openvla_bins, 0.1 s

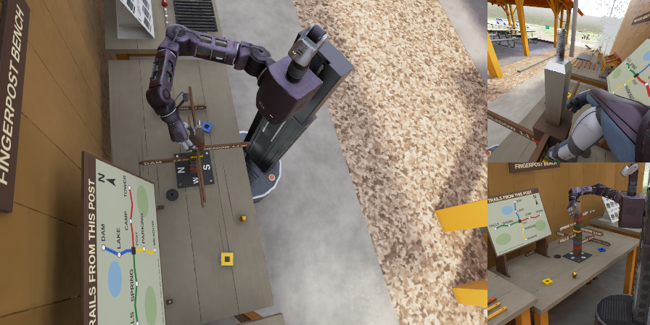R -194 -90 1027, 33 23 91, 18 94 -30, 66, tips 13 0 104, 20 78 105, 5 78 105, -8 34 52, -18 33 48. Base. Camera 1303, 20 -36 -91

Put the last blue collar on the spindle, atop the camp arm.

124 126 123 127 129 130 210 128 128 128 128 128 128 128 128 128 128 128 128 128 128 129 128 128 128
